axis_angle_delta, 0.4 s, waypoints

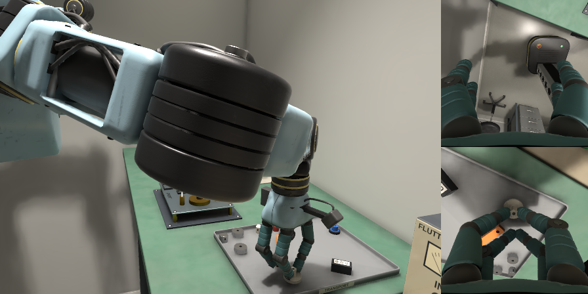R 400 -347 35, 0 0 -100, -99 -13 0, 6, tips 19 -12 130, 19 10 131, -19 7 130, -19 -4 131. L 281 381 274, 0 0 -100, 0 -100 0, 112, tips 19 66 131, 19 -66 131, -19 -66 131, -19 66 131. Base. Camera 11 -693 373, 57 78 -26, 81 -58 2

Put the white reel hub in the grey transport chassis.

right position: 1.2 13.0 8.0; rotation: 0.00 0.01 1.00 23.7; gripper: 0.0; thumb: 0.0 0.6 -0.2; index: 0.0 -0.9 -0.4; middle: 0.0 -0.9 -0.4; ring: 0.0 0.9 -0.5
left position: 0.0 0.0 0.0
base: 0.0 0.0 0.0
